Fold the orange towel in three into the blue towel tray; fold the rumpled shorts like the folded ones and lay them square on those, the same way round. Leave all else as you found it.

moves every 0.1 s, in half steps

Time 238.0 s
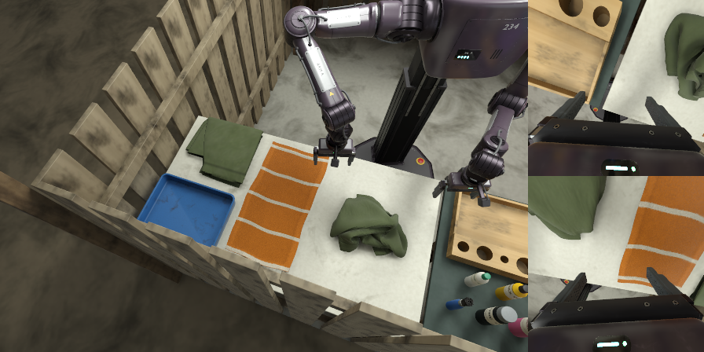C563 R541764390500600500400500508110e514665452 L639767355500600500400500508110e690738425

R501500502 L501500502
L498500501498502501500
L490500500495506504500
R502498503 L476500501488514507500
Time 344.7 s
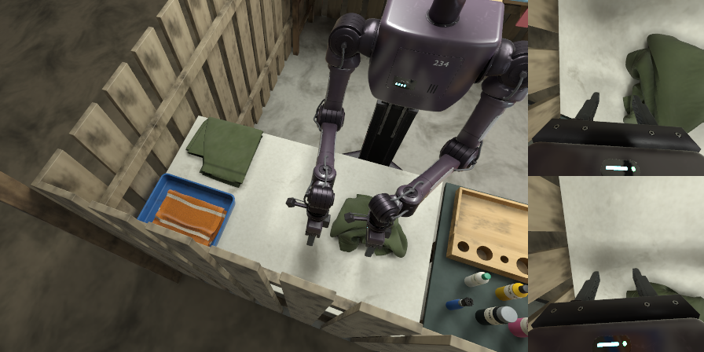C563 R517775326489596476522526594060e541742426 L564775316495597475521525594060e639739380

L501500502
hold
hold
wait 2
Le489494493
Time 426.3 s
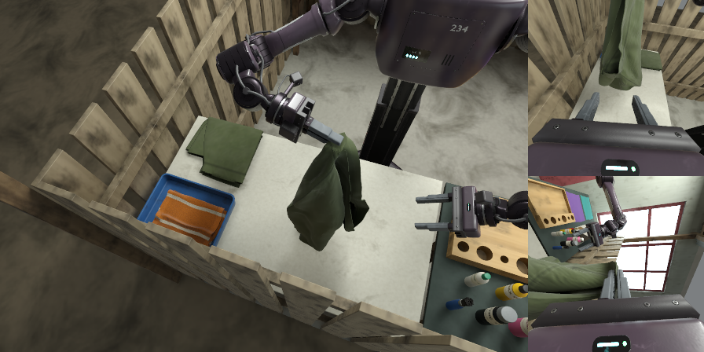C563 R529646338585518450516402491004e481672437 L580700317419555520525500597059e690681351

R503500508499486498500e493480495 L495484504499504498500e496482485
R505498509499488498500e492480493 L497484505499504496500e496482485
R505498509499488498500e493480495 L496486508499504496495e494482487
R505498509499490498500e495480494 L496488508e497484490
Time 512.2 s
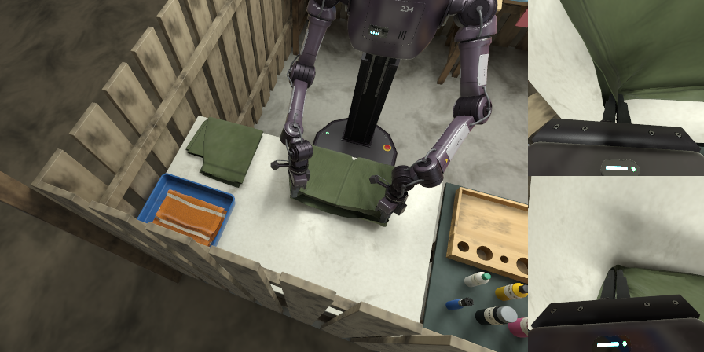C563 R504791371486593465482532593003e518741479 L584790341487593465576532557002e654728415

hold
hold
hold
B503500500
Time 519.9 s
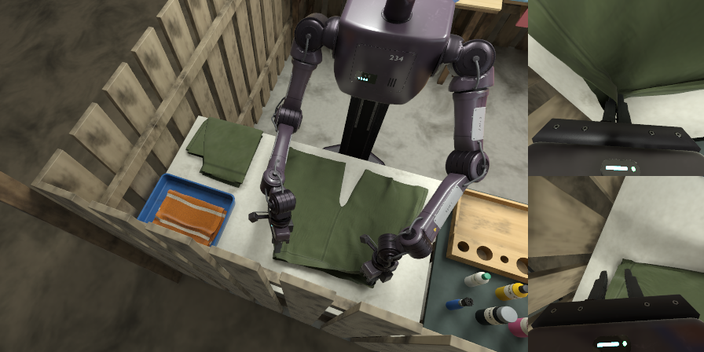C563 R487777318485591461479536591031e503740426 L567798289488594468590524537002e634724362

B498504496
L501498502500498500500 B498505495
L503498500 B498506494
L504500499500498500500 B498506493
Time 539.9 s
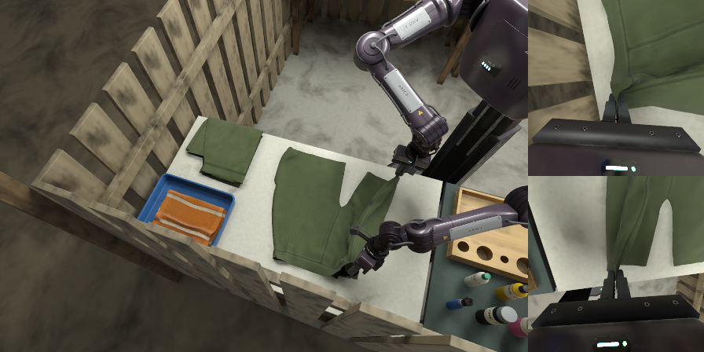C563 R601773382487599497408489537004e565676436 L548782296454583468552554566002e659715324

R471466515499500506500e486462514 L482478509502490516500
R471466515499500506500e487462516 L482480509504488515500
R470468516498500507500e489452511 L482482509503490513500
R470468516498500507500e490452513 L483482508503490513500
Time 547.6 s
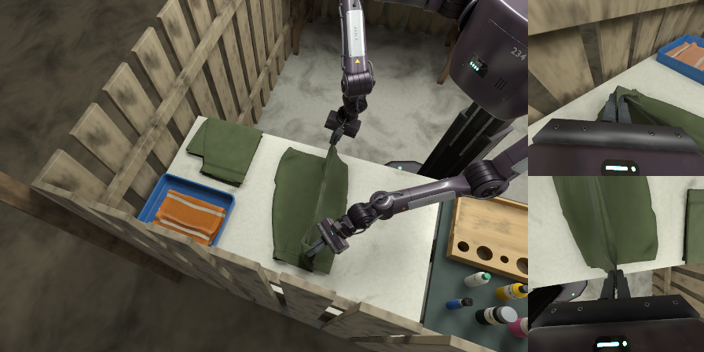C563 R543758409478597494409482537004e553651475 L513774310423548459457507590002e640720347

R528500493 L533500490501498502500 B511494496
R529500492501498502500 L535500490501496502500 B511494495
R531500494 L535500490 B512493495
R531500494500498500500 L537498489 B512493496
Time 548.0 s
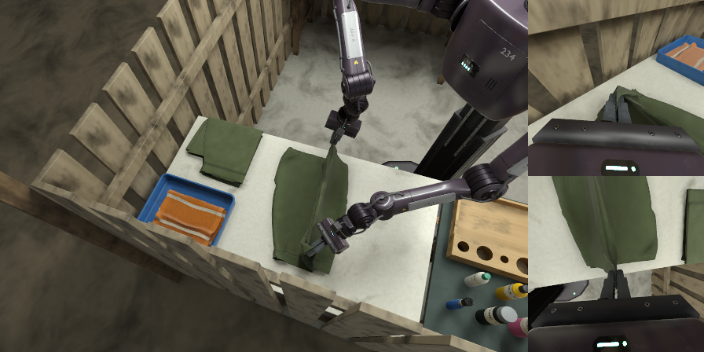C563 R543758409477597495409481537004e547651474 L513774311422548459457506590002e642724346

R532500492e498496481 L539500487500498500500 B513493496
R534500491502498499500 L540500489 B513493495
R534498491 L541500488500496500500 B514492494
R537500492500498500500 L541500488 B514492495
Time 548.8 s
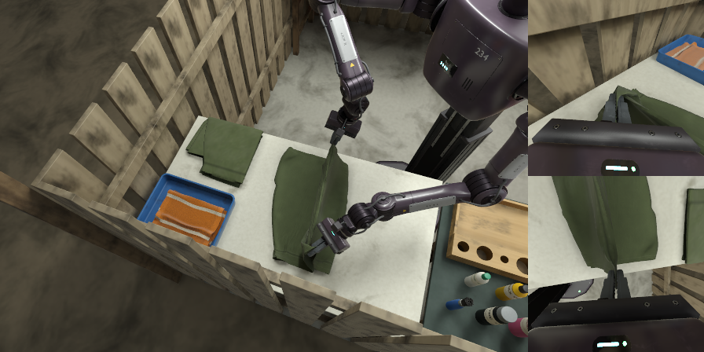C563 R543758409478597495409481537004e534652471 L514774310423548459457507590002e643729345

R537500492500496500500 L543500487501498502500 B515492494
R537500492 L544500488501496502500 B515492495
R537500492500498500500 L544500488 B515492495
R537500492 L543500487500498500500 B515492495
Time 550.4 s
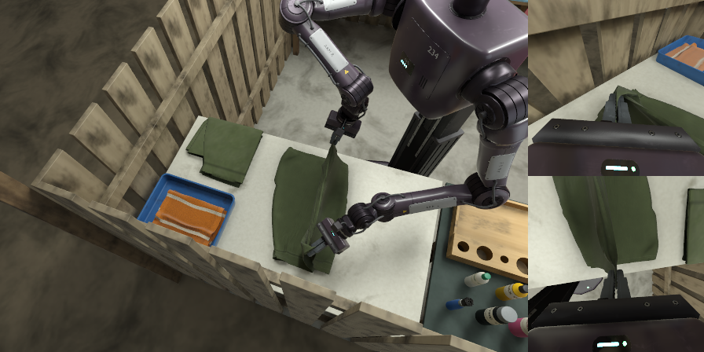C563 R543758409478597494409482537004e511657458 L513774311422548459456506590002e643727342

R522500495 L523498494 B508496497
R519500495 L521500494500498500500 B507496498
R516500498501498502500 L519500495 B506497498
R514500499 L516500495 B506497498
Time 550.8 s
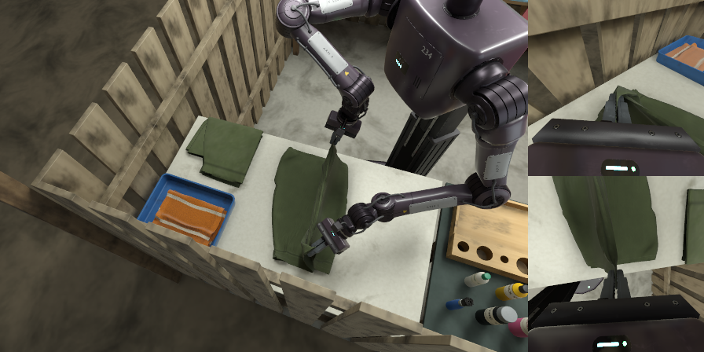C563 R543758409478597495409481537004e509658455 L513774310422548459456506590002e643726342

R512500499 L513500497 B505498498
R509500498 L510500497 B504498499
R507500499 L509500498 B502498499
R507500502 L507500499
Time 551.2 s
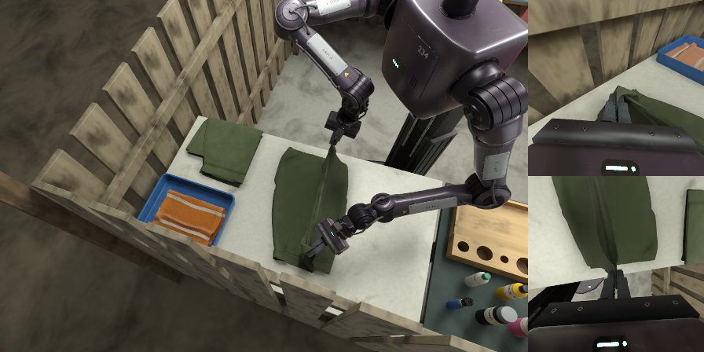C563 R543758409478597495409481537004e508658453 L513774310422548459457506590002e642725342

R505500503
hold
hold
hold
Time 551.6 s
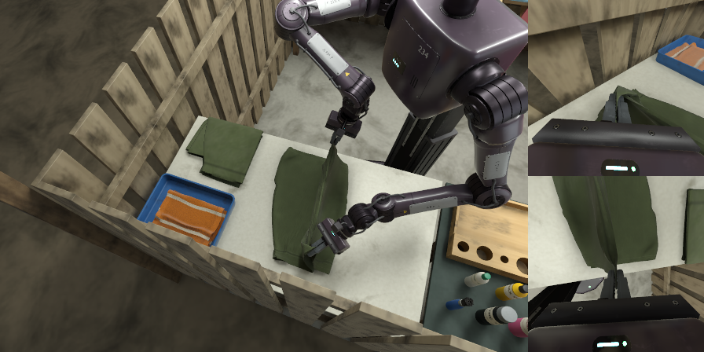C563 R543758409478597495409481537004e508658453 L514774310422548459457506590002e643725342

hold
hold
hold
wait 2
R491500507 L495500504508496501500
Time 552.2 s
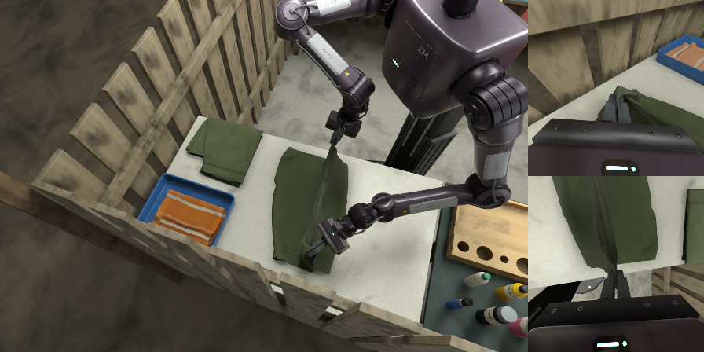C563 R543758409478597495409481537004e508658453 L513774310422548459457506590002e643725342

R478500515 L488502507520490502500
R474500515500500497500 L483502508524488501500
R474500515 L483502508524488501500
R475500517500500497500 L484502505524488501500
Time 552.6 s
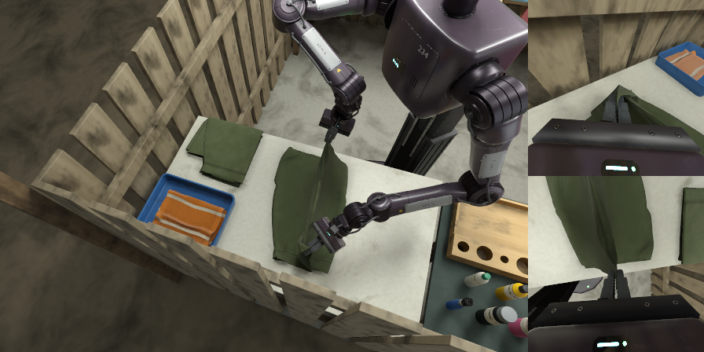C563 R538758412479598495409482537004e506657461 L510775312425554462450491586002e639727345

R478502515 L485504507524488501500
R478502515500500497500 L485504507523486500500
R477500516502500496500 L485504507523486500500
R477500516 L484504505524486501500
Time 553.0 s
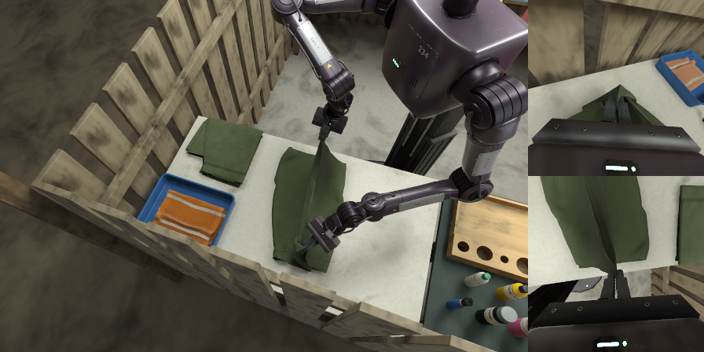C563 R532758414481598495408484537004e505656469 L507776313428560465442477578002e634729349

R478500515502500499500 L485506504523486500500
R478502515500500497500 L485506504523484500500
R478502515502500496500 L485504504523484500500
R480504516 L485508504524482499500
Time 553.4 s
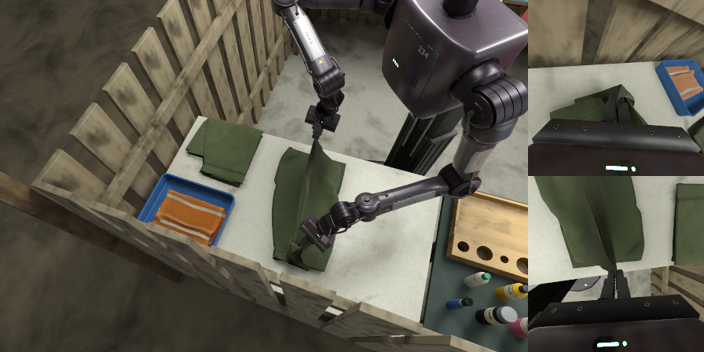C563 R527759417483598495408486537004e506655475 L503777315432566469435464566002e628731354

R481508515502500496500 L482508504524482499500
R480514513 L484508502523480497500
R480518513502500496500e501500514 L485510504523480497500
R481522515505500496500 L484512502523480497500
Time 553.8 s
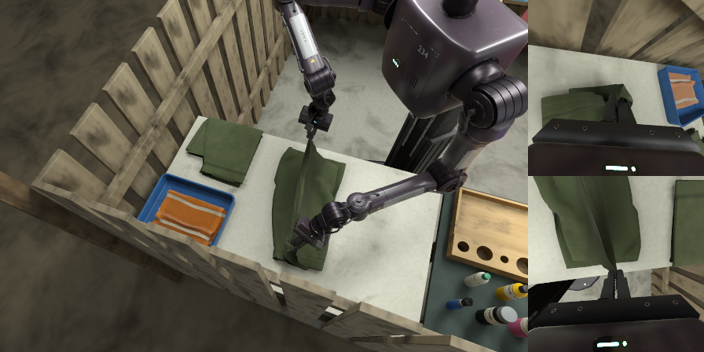C563 R522761419485599495408488537004e506655480 L499779317437573473426455549002e620732359

R481526515505500496500 L484512502523478497500
R484530515502500496500 L484512502523476497500
R484532515502500496500 L484512502522478495500
R484532515503500495500 L486512501520478497500
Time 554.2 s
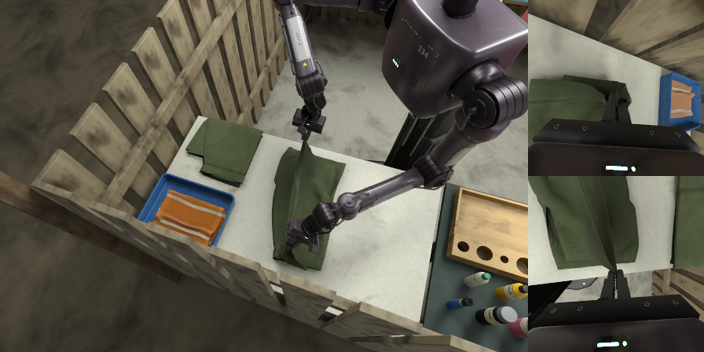C563 R517767421488599496407490536004e506658482 L495782318443579478418450529002e611732363

R486532514 L487512500519478495500
R486530514503502498500 L489514499518478494500
R487530513503502495500 L490512500516480495500
R489530511503500495500 L490512500515480496500
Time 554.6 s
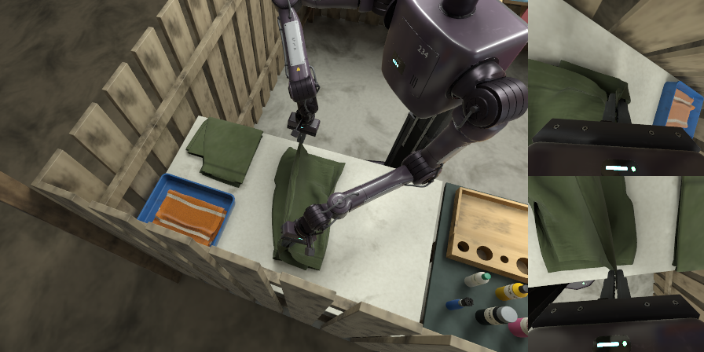C563 R513774422491600497407493537004e506661483 L492785320450585482414451510002e603730365

R489528511 L490510497513480494500
R490528513503500498500e499508493 L492510496512482493500
R490530513503500495500e500510490 L492510496512482493500
R491530512503500495500e502520499 L492510496511480494500
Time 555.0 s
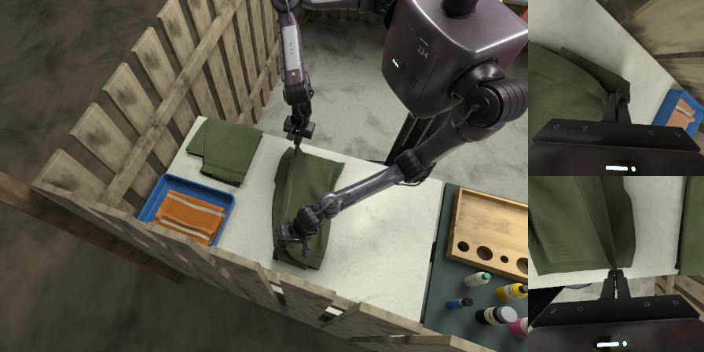C563 R510780423494600497407495537004e506664482 L490788321456589485411455494002e596729365

R491530512503500495500e505532509 L492510496511480494500
R493530513 L495510497509482495500
R494530512505500496500 L493510495508484494500
R494532512505500496500 L495510494508484494500
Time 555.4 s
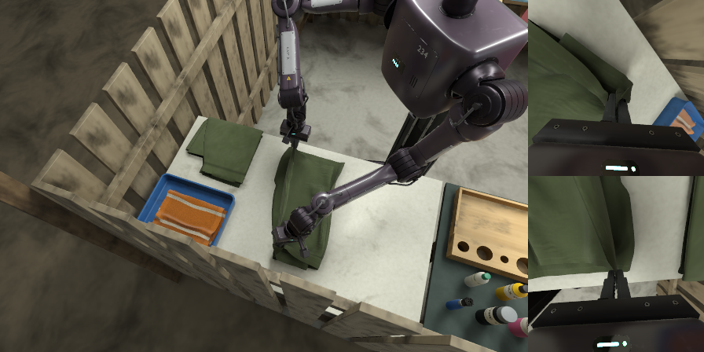C563 R508786424497600498407498536004e507669483 L488791322462592488410461480002e591726365

R494532512505500496500 L494510492508484494500
R497532512503500495500 L497510492508484494500
R499530511 L497508492505484493500
R499520511
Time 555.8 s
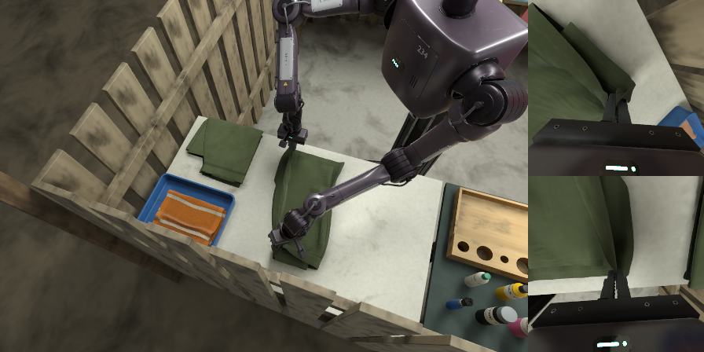C563 R506792425499600498407500536004e508673482 L487793322469594490411467468002e585724364

hold
hold
hold
hold
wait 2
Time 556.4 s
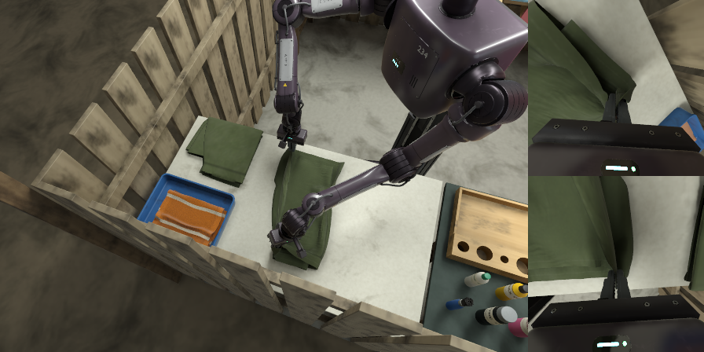C563 R505793425499600498407500536004e508673481 L487793323469595490411468467002e585724364

hold
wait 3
R509494505 L504496489497500502500
R511482501504500502500 L505492491495502504500
R514478499 L507490489495504504500
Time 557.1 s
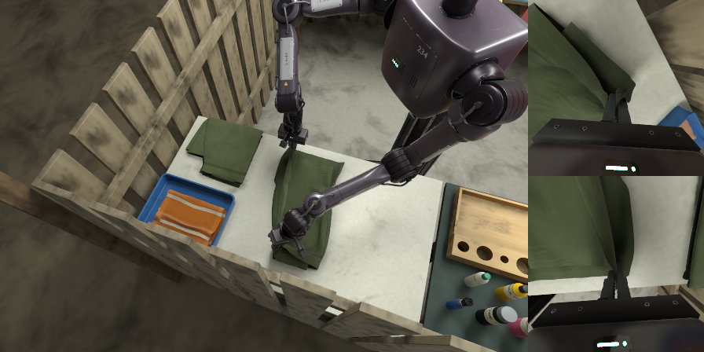C563 R506790424498600498407499536004e508672482 L488793322468594490411466470002e586724364

R516476498502502503500 L507488489495506504500
R515476496 L508490491494506505500
R516476495502500503500 L509490493492508506500
R519474492501500504500 L509490493491510505500
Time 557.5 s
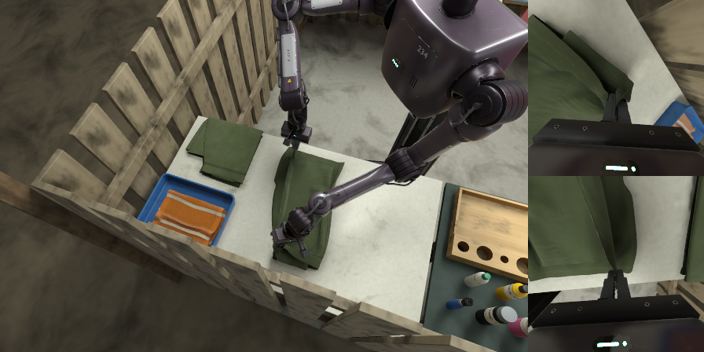C563 R509784422496600498407497537004e507670482 L489791322464593488410462477002e590726365

R519474492e496484495 L511490491491510505500
R519472492500500503500e497482492 L511490491491510505500
R521472491501500504500 L509490493491512505500
R521472491501500504500 L509490493491512505500
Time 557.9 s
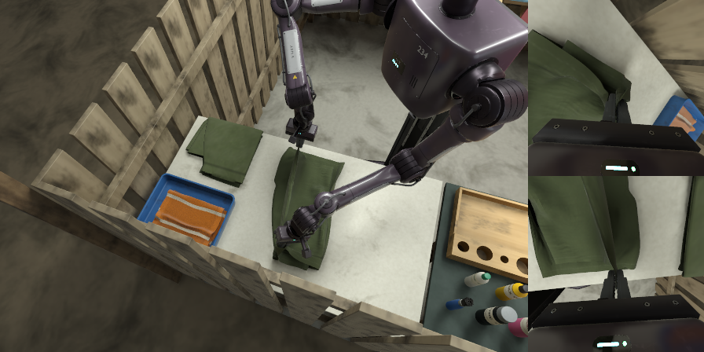C563 R513778420493600498407494537004e507667481 L491789321460591486410458487002e594728365

R524472491500500503500 L512490493491512505500
R525472490498500504500 L513488494489514506500
R527472489499500506500 L513488494488516507500
R528472491 L515490493487516506500e531508491
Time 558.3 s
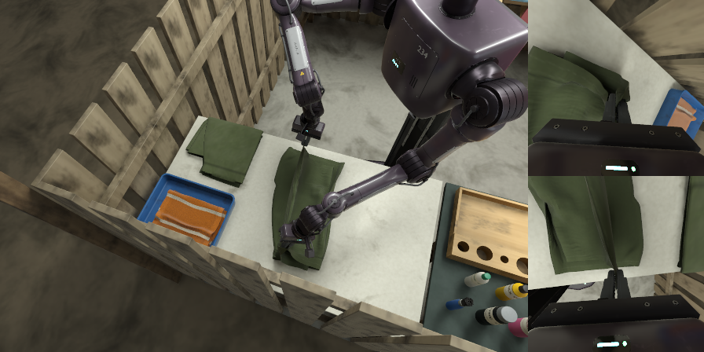C563 R518772418490599497407491537004e506665480 L493786319455588483411454500002e600730366

R530470489500500503500 L515490493487516506500
R531470488499500506500 L517488492487518506500
R534470488499500506500 L518488494484518505500
R536470487498500504500 L518488494482518506500
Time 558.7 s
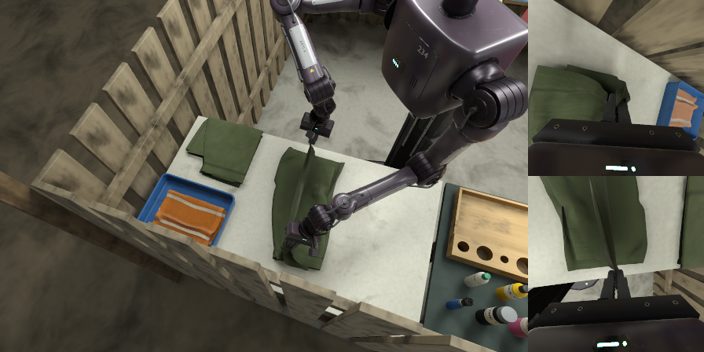C563 R525765415487599497408489537004e506663477 L497784318449584480414452517002e607732364

R534468486498500504500 L519490492481520505500
R537468486499500506500 L519488492481520505500
R536472487 L518488494482518504500
R523484494500500503500 L512492496490512503500
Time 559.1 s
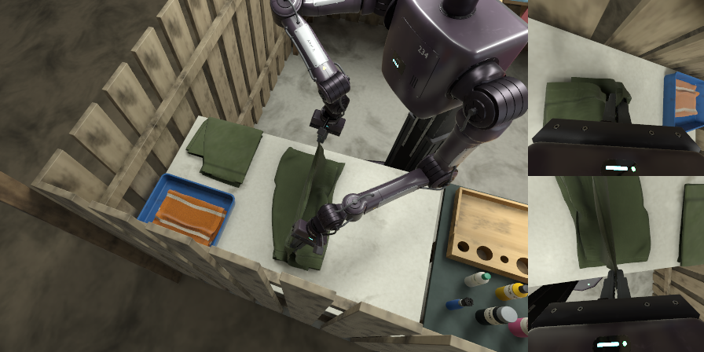C563 R532759412483599496408486537004e505661470 L501781316444579476419453535002e615732362

R509494498e497490490 L504498499496504501500
hold
hold
hold
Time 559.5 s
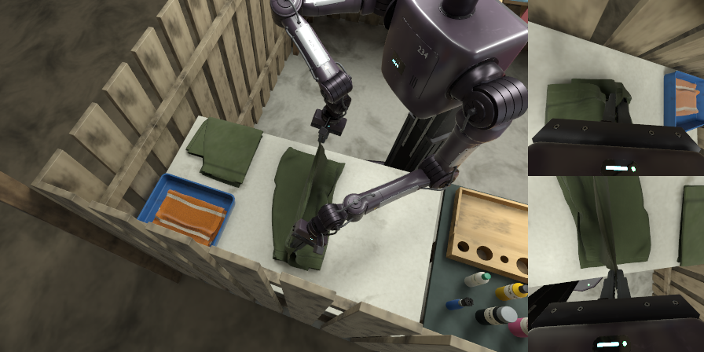C563 R533759412483598496408486537004e505660469 L500781316443579476419453536002e616733362

hold
hold
hold
hold
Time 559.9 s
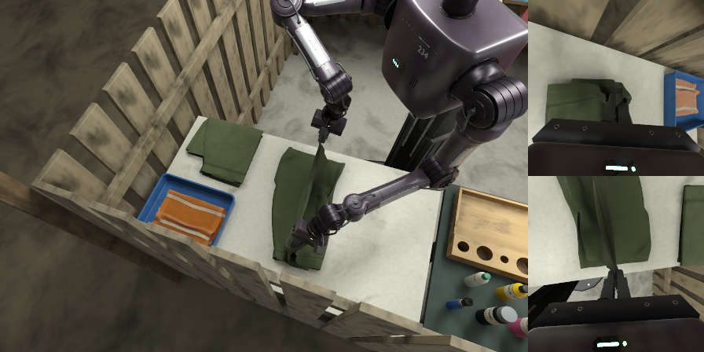C563 R533759412483598496408486537004e505660469 L500781316443579476419453536002e616733362

hold
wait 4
R509486498501500492500 L510488497492510499500
R513474494500500484500 L519476492482518496500
R515468493499500483500 L521472491481520495500
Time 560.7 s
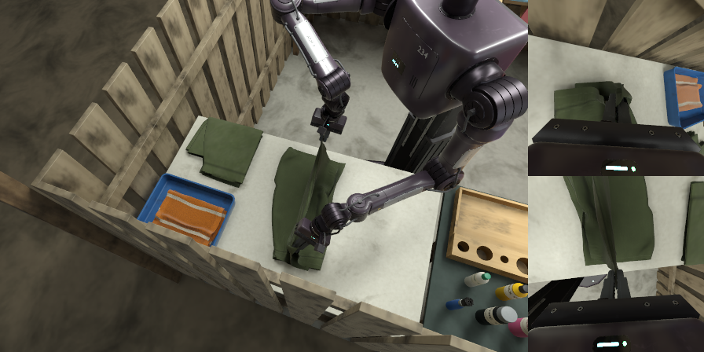C563 R534755411491599496407493537004e505659471 L503778315443578475422458547002e619733360

R518470494499500483500 L521472491481520495500
R518472494499500483500 L521476491481520495500
R518472491499498483500 L519476492481518495500
R518472491498498481500 L521478494481518495500
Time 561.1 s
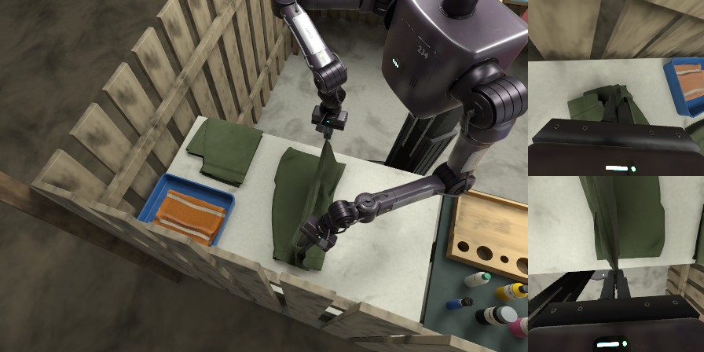C563 R538749409504600495407505536004e505656475 L507772313442576472428469563002e625732355

R519474492498500481500 L519478492481518495500
R519476492498500484500 L519478492481518495500
R519478492498500484500 L519480492482518494500
R521478491495500484500 L521482491482518494500
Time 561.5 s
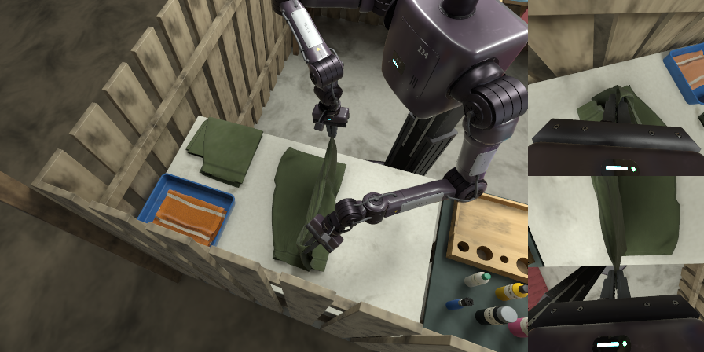C563 R542743407517598493409518536004e506656478 L511768312441575469437482575002e631730349

R521480491495500484500 L521482491481518492500
R523480490494500482500 L521482494481518492500
R523480490494500482500 L519484492482518494500
R524480491492500483500 L519484492482518494500
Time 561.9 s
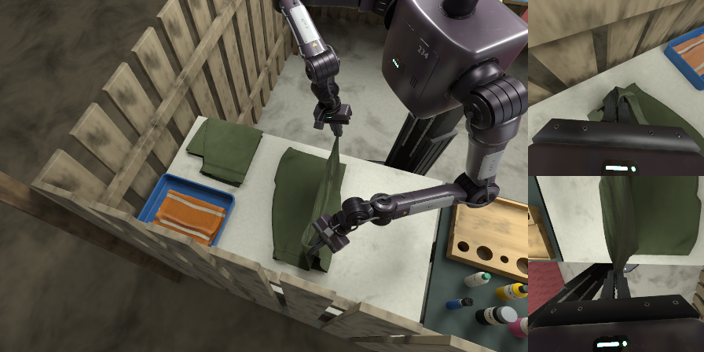C563 R546739405529595489412532535004e506657481 L515764310441574467448496585002e636728344

R525480490492500483500e502500516 L519484492481516492500
R527480489494500482500 L518484494481516492500
R527480489494500482500 L518486494482516494500e519480470
R529484488492500483500 L518486494484516492500e519478470
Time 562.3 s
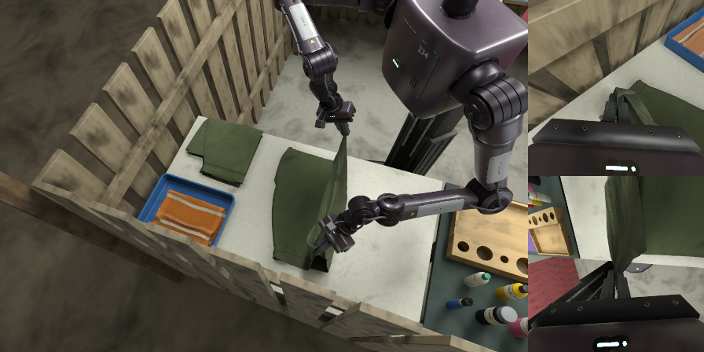C563 R552734402542589483417545533004e506658484 L519761308441572464459511590002e641724337

R527488489493500485500 L519488492484516492500e517480474
R527490489493500485500 L519492492484516492500
R527492489494500487500 L519496492485514491500
R528498491496500488500 L519498492485514491500
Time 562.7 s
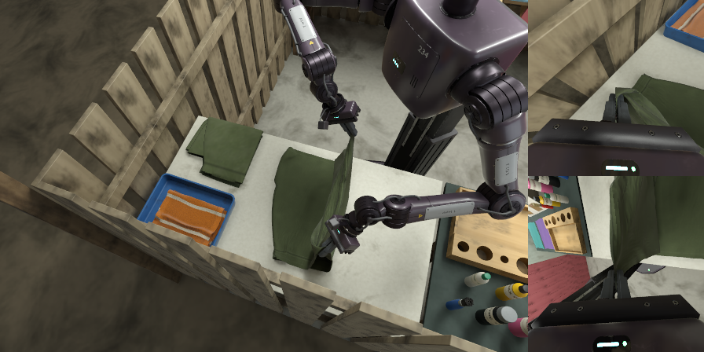C563 R558732399551584480422555530004e507660485 L523759306442572463470524592002e645720332

R528502491496500488500 L521500494485512491500
R527504489496500488500 L519502495488512491500
R527504492496500488500 L519504492488512491500
R527506492494500489500 L519504492488512491500
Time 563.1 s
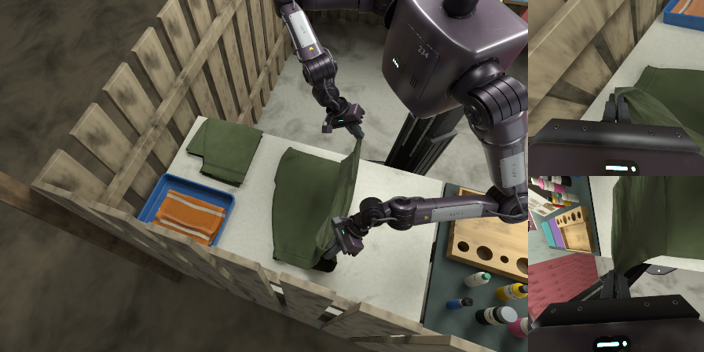C563 R563733397558578477427562529004e507664485 L527760304443572461481534592002e648716328

R528508491495500491500 L519506495488512491500
R528512491495500491500 L518508494490510490500
R528514491495500491500 L519510492491510492500
R527516492497500492500 L519510492491510492500
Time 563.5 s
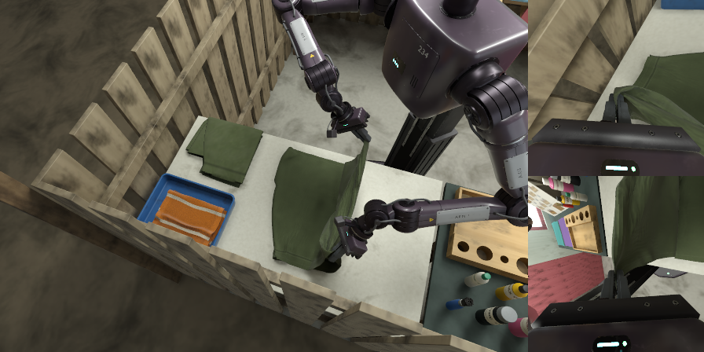C563 R569736394563573475432568527004e507669483 L531762303444573461491542590002e651712324

R528518491497500492500 L521512494491510492500
R528522491497500492500 L521516494493510491500
R527522492498500494500 L518516494494508492500
R518514496499500496500 L512510496496504495500
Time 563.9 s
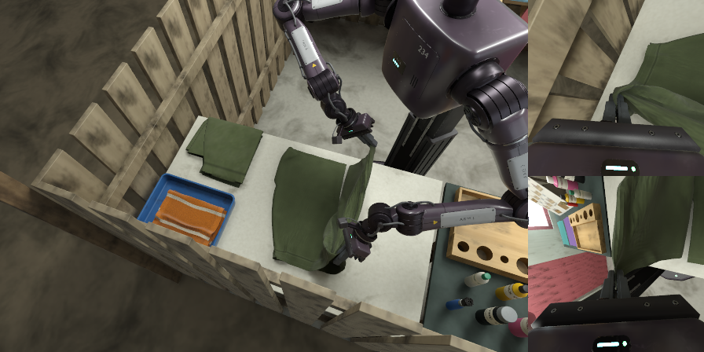C563 R574740392567570474435572525004e508674481 L535765301446574460500547588002e653709322

R506504501499500498500
hold
hold
hold
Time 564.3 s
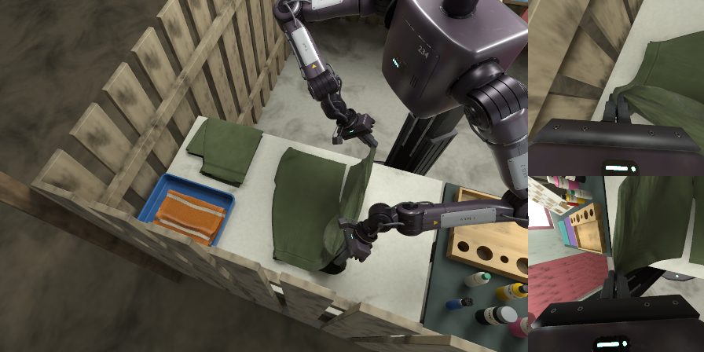C563 R575740392567569474436572525004e508675481 L535765301447575460500547588002e653709322

hold
hold
hold
hold
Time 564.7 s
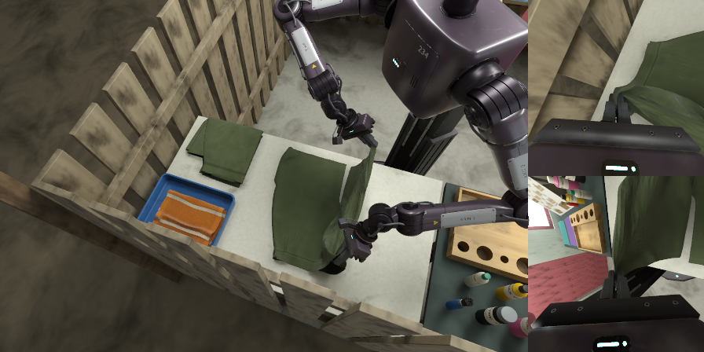C563 R575740392567569474435572525004e508675481 L535765301447575460500547588002e653709322

hold
hold
hold
hold
